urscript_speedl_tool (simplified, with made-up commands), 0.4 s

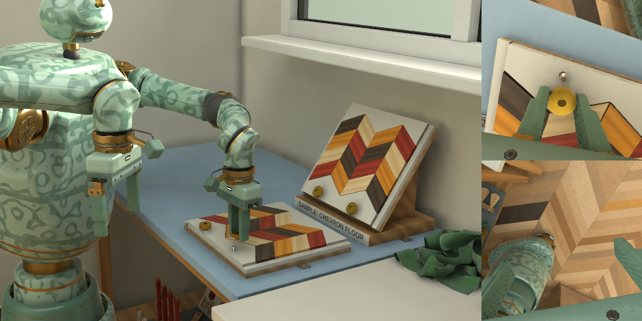R -211 413 1042, 0 100 0, -29 0 -96, 110. L -4 561 1320, 0 100 0, -56 0 83, 28. Base. Camera 628, 0 29 96, 100 0 0

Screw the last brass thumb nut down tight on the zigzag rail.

right: speedl(in_tool([0.000, 0.000, 0.000, 0.00, 0.00, 0.00]), a=5)
right: rq_move(0)
left: speedl(in_tool([0.032, -0.006, 0.018, -0.02, -0.01, 0.04]), a=5)
left: rq_move(210)
set_base([0.000, 0.000, 0.000])
